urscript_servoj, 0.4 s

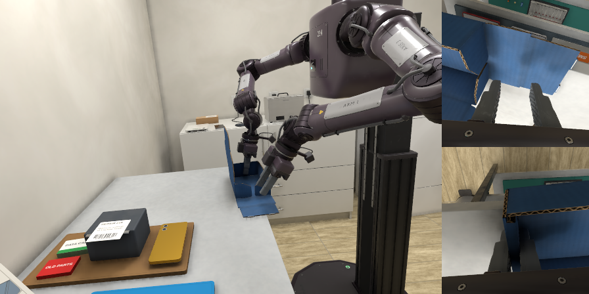R joints 76 33 -112 110 -61 -32 159, 392 -104 846, 22 1 -98, -5 100 0, 9. L joints 11 66 -59 132 -18 -55 104, 361 158 884, 51 -15 -85, -8 97 -22, 35. Torso joints 806. Base. Camera 462 923 1227, 2 -97 -26, -100 1 -10
servoj([1.3269, 0.5840, -1.9471, 1.9170, -1.0708, -0.5669, 2.7804]) # right
rq_move(235) # right
servoj([0.1883, 1.1584, -1.0269, 2.3034, -0.3064, -0.9516, 1.8186]) # left
rq_move(174) # left
set_torso([0.806])
set_base([0.000, 0.000, 0.0000])

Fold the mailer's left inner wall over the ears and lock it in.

servoj([1.3121, 0.5793, -1.9541, 1.8932, -1.0498, -0.5610, 2.7674]) # right
rq_move(245) # right
servoj([0.0302, 1.4893, -1.0425, 2.1801, -0.0259, -0.2733, 1.8609]) # left
rq_move(160) # left
set_torso([0.805])
set_base([0.000, 0.000, -0.0002])
